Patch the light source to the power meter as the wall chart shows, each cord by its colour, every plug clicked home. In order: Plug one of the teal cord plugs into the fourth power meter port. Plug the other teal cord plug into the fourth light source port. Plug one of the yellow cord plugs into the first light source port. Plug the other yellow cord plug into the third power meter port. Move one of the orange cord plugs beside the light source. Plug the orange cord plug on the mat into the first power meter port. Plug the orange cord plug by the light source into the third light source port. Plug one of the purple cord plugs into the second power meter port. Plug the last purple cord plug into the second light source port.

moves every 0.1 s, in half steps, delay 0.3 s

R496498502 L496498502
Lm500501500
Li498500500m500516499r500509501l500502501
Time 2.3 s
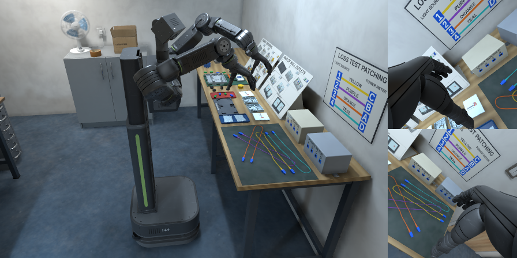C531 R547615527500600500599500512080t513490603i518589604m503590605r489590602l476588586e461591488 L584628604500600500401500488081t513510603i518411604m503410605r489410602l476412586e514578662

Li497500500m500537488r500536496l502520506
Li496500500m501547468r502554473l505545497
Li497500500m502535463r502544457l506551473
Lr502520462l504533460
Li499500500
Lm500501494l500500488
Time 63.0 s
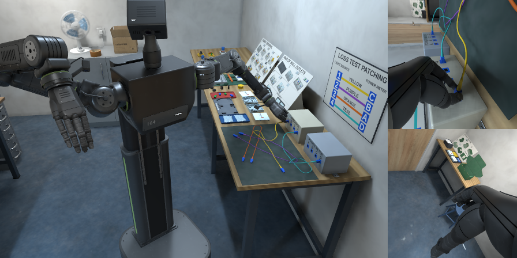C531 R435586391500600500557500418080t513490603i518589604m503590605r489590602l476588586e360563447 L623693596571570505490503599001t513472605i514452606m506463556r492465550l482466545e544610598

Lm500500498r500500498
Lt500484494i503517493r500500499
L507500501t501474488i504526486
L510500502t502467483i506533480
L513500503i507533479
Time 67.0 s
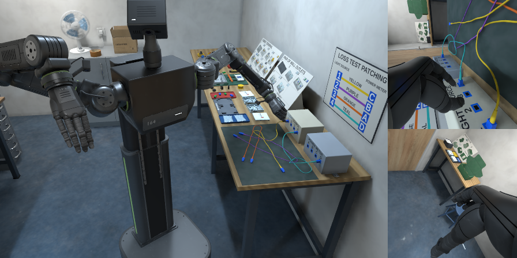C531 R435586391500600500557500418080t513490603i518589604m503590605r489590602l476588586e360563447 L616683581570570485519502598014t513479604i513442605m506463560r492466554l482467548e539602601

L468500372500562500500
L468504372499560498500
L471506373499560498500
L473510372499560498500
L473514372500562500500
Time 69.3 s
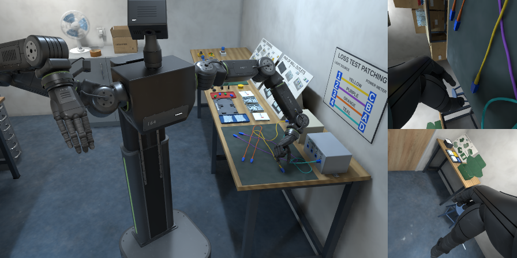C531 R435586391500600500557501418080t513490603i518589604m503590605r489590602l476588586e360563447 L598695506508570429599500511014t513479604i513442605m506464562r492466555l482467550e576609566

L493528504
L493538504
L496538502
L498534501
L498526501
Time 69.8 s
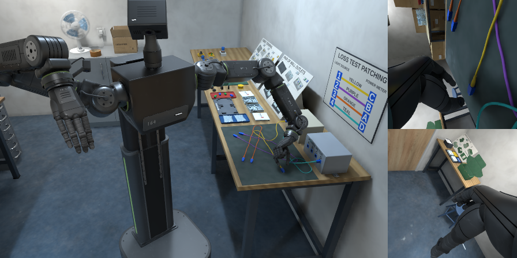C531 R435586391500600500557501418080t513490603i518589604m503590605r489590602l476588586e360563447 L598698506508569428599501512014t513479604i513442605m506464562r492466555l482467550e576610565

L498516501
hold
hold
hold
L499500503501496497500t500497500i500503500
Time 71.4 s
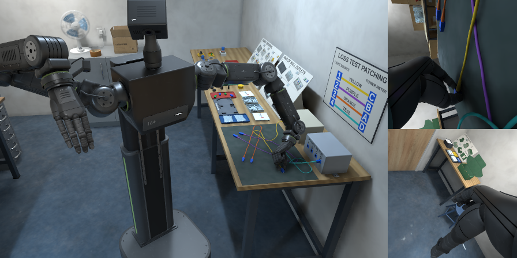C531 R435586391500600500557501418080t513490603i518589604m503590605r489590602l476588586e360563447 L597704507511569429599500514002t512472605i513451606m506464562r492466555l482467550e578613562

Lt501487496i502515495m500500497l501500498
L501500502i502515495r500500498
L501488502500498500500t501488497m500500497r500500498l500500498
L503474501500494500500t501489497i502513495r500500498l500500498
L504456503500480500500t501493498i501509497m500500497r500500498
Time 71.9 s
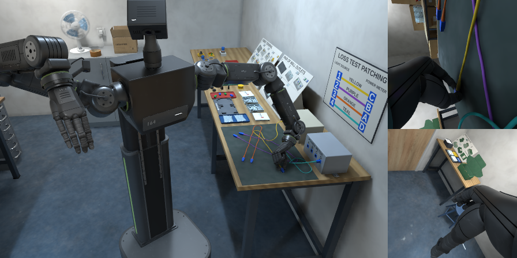C531 R435586391500600501557501418080t513490603i518589604m503590605r489590602l476588586e360563447 L597704506511569429599500514000t513470604i514452606m506463559r492466553l483467548e578613562

L506446504500462500500t501494498i500507498m500499498r500499498l500499498
L513442507500446500500t501493498i501507498m500499500l500499499
L518448509500436500500t502491497i502509497
L525454510499432498500t502490497i502510496r499499499e454470564
Re502504499 L530462510497432499500t502489497i502511496m500500499l500499499e455478557
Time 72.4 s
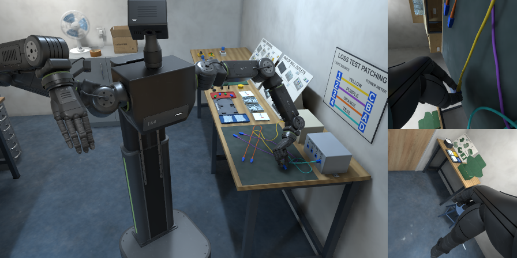C531 R435586391500600501557501418080t513490603i518589604m503590605r489590602l476588586e360563447 L599698507518570431597500525002t512472605i513452606m506463555r492466550l482467545e575609568

L532470510498432501500t501488496i501512496m500500498e462486549
L534476509498430501500t502487496i502513496r500499499e466492540
Re499500498 L537484510500430500500t501491497i501510497r500499499l500500499e466504535
L539488509499430498500t501490497i502511496
L542494512499430498500t502488496i502512495
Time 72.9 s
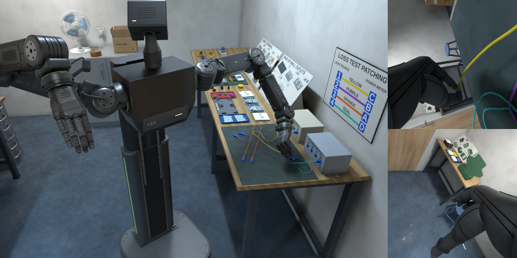C531 R435586391500600501557501418080t513490603i518589604m503590605r489590602l476588586e360564447 L605689509549569448573500568002t513471605i513452606m506462554r491465548l482465544e566603581

L542500512500432500500t502487496i502513495
L537506510500440500500m500500499
L531510504501450502500
L529512503501456502500r500500499e489550497
L530514505500462500500e529492478
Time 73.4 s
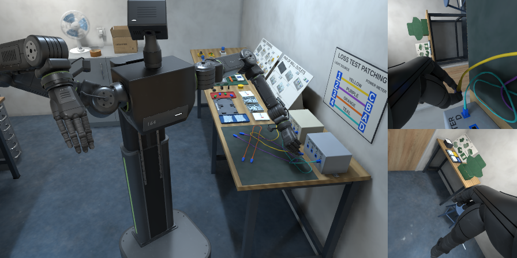C531 R435586391500600500557501418080t513490603i518589604m503590605r489590602l476588586e360564447 L615686512569569480528500596001t513471605i514453606m506462553r491464547l482465543e558609589

L531514504499466498500e557458462
L530518501498474496500e564452454
L529522499e559460452
L523524502497494499500e544472459
Lt501491497i501509497
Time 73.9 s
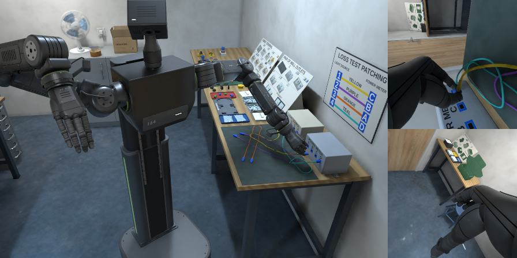C531 R435586391500600500557500418080t513490603i518589604m503590605r489590602l476588586e360563447 L622690515571570504495499600001t513471605i513452606m506462553r491464547l482465543e558616588

Lt501494498i501507498m500500501r500500501l500500501
Lt501493498m500500502r500501502
Li501507498m500501503l501501502
Lr500501502
L502498499
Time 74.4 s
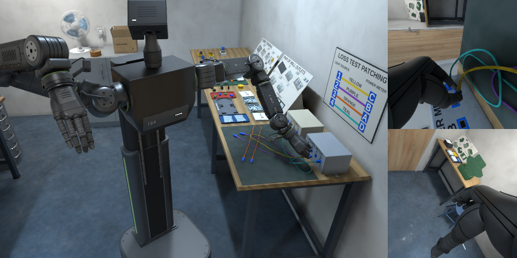C531 R435586391500600500557501418080t513490603i518589604m503590605r489590602l476588586e360563447 L627694515572569508489500599002t513472605i513452606m506462553r491464547l482465543e566610581

L509496500499500503500
L516494501498500505500
L517494503498498505500e509492491
L514496502e509492491
L512498501499500503500e509492491
L510500502e507494492
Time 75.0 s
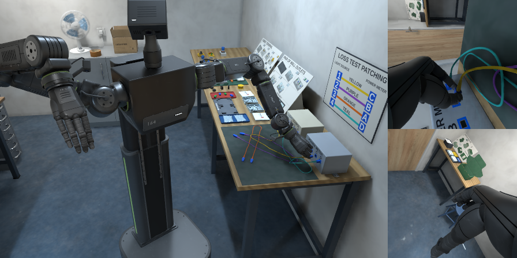C531 R435586391500600500557501418080t513490603i518589604m503590605r489590602l476588586e360563447 L628693515571570508489501599001t513472604i513452606m506463556r492465550l482466545e567610580

L508500503500500500500
L505498502
L505498502
L508500503
L510500502e508492494
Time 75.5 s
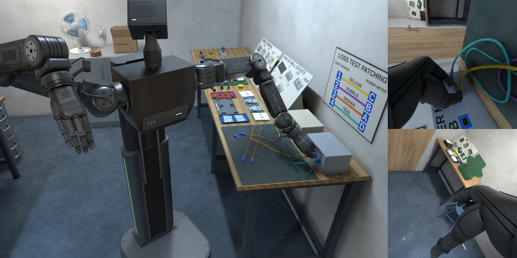C531 R435586391500600500557501418080t513490603i518589604m503590605r489590602l476588586e360563447 L631693515569572507489501599001t513472604i513452606m506463556r492465550l482466545e568609578

L508500503i501508498
Lt500491497i501510497
L505500502t500490497i502511496m500499499r500499499
Lt500489497i502512496m500499498r500499498l500499499
Lt500488496i502513495
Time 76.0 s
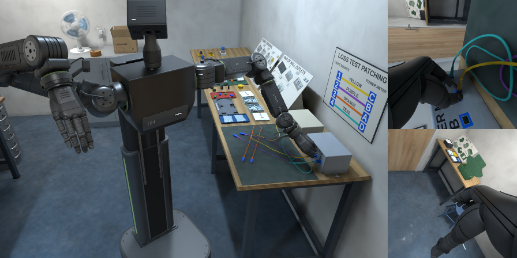C531 R435586391500600500557501418080t513490603i518589604m503590605r489590602l476588586e360563447 L632693515569572508488501599001t514471604i513452606m506463556r492465550l482466545e569608577

Ll500499499
Lt500483494i503517493
L507498505t501473488i505527486
L508498507t503467483i507533481
L511498508i507533480
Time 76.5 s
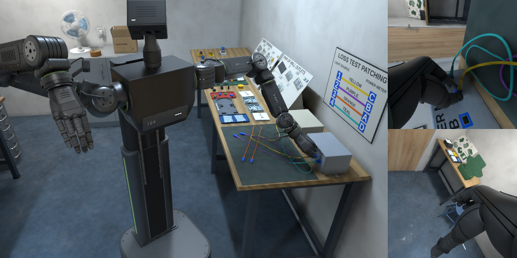C531 R435586391500600500557501418080t513490603i518589604m503590605r489590602l476588586e360563447 L633693515569572508488501599001t514471604i513452606m506462554r492464548l482465544e569608577

L514500509m500500499r500500499l500500499
L517500507i507534479
L520502508t502469483e509496491
L520502508e511494490
L518502509
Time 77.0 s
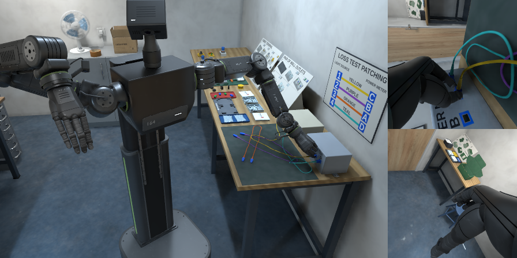C531 R435586391500600501557501418080t513490603i518589604m503590605r489590602l476588586e360563447 L633693516569572507489501599000t514469604i514452606m506462553r492464547l482465543e569608577

hold
L517502507
hold
hold
hold
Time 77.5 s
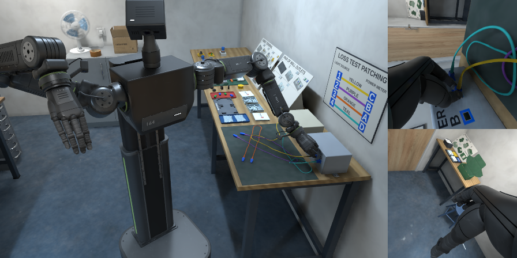C531 R434586390500600501557500418080t513490603i518589604m503590605r489590602l476588586e360563447 L634693516569572507489501599000t515469604i514452606m506462553r492464547l482465543e570607576

L507502505
L500502504
L493500504
L490500503
hold
L493498504
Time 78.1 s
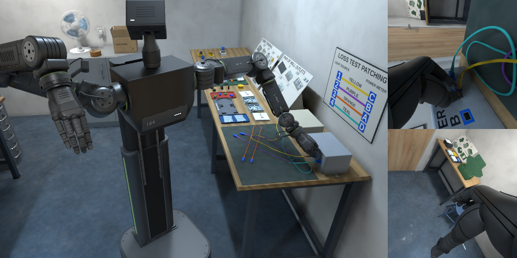C531 R435586391500600501557501418080t513490603i518589604m503590605r489590602l476588586e360563447 L634693516569572507489501599000t515469604i514452606m506462553r492464547l482465543e570607576

Lt505470483r500499500
hold
hold
Lt502483493i503519492
L497498504t499500500i500501500r500501500e505496497
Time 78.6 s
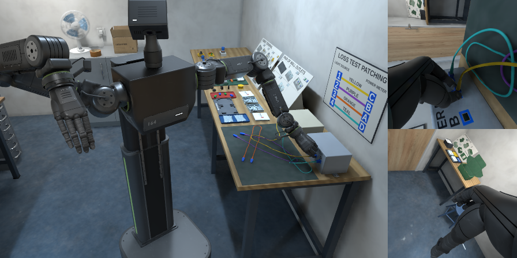C531 R436586391500600501557501418080t513490603i518589604m503590605r489590602l476588586e360563447 L634693516569572507488501599000t513469604i513452606m506462553r492464547l482465543e570607577

Lt500501500i499499500e504494495
L495498503t499502500i498499499
L494490501t500502500i499500499
L489482501500502500500t500503500i500499499
L478468500500506500500t500508500i499493499m500501503r500501503l500501503
L465458502500514500500i499492498
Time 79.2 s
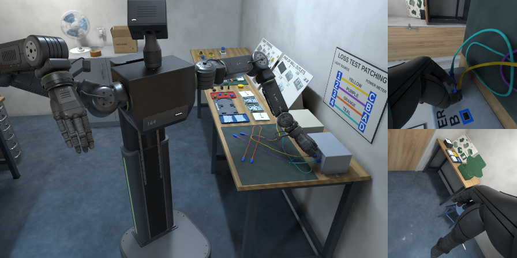C531 R435586391500600500557501418080t513490603i518589604m503590605r489590602l476588586e360563447 L633693516569572508488501599003t513471604i513448607m506462553r492464547l482465543e570606576

L455458505500526500500i500495499m499501507r500502504l501501505
L452464507499538498500i500499500r500501505
L451472509499546498500m500500505l500500502
L447482511500548500500m500500502l500500501
L444488509501550502500i500501500m500500502r500500502l500500501
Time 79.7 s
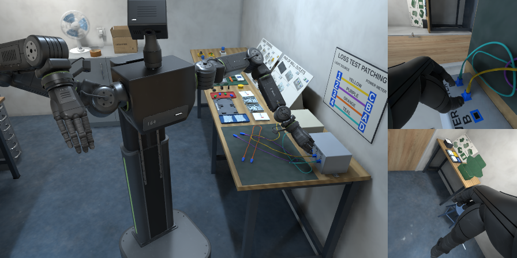C531 R435586391500600501557501418080t513490603i518589604m503590605r489590602l476588586e360563447 L627686516570572501498501600013t513478604i513441605m505464558r492466551l482466547e565604582

L441492508500550500500
L443492507500550500500l500500501
L444494509498550501500l500501501
L444494509498550501500
L445496510498550501500
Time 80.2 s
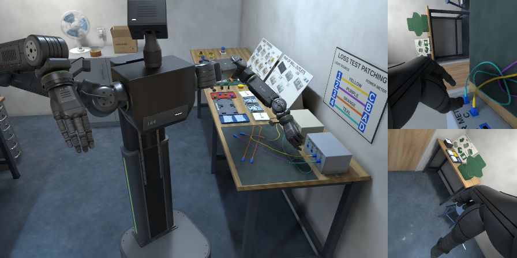C531 R435586391500600500557501418080t513490603i518589604m503590605r489590602l476588586e360563447 L616682518566571476533500594013t513479604i513442605m505464562r492467555l482466549e549616594

L445498510500550500500
L446500509500548500500
L446502509500548500500
L446502509500548500500e501506497
L446504509500550500500e504508495
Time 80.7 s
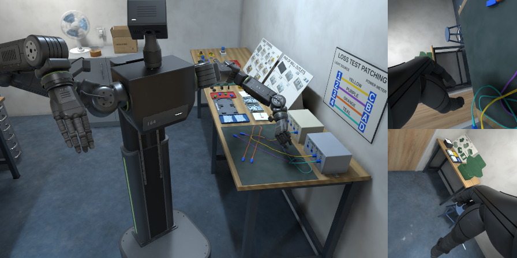C531 R435586391500600500557501418080t513490603i518589604m503590605r489590602l476588586e360563447 L603681519553571454565500576013t513479604i513442605m505464562r492467555l482467550e542622597

L446506509500550500500
L448508509500550500500
L448510509500550500500e530470493
L450510508500550500500e542456490
L450512508501548502500e550450483
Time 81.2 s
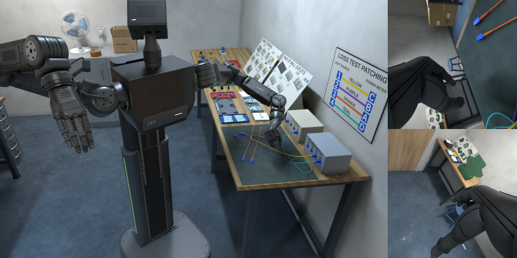C531 R435586391500600500557501418080t513490603i518589604m503590605r489590602l476588586e360563447 L591682521534570437588500548013t513479604i513442605m505464562r492467555l482467550e541624596

L452514507501548502500e553452477
L454516506500548500500e557452471
L456518507500548500500e559456465
L458518506500548500500e559460461
L460522505500548500500e561468453
